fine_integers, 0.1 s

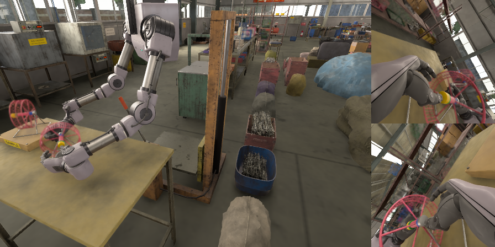R 569 27 97, -8 100 0, 99 8 -14, 30, tips 12 16 125, 23 77 126, 5 44 74, -11 40 66, -27 38 59. L 560 170 96, 0 -100 0, -97 0 24, 44, tips 15 -18 125, 23 -77 126, 5 -77 125, -11 -40 66, -27 -38 59. Base. Camera 343 1063 625, -39 -78 -49, -89 45 -1
56900,2725,9742,-12173,-11466,-10493,2950,1208,1574,12469,2319,7693,12555,500,4355,7446,-1128,3991,6634,-2703,3755,5926,55995,16989,9609,13154,-10227,10310,4351,1480,-1816,12504,2316,-7669,12573,500,-7664,12538,-1132,-4024,6601,-2714,-3802,5917,0,0,0

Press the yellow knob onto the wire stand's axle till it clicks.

56877,2752,9824,-12332,-11416,-10607,2947,1520,1561,12470,2305,7738,12618,500,4354,7381,-1130,3991,6642,-2702,3756,5918,56040,16970,9582,13313,-10165,10422,4409,1474,-1714,12404,2322,-7673,12570,500,-7689,12534,-1142,-4024,6545,-2717,-3801,5925,2,-12,-1
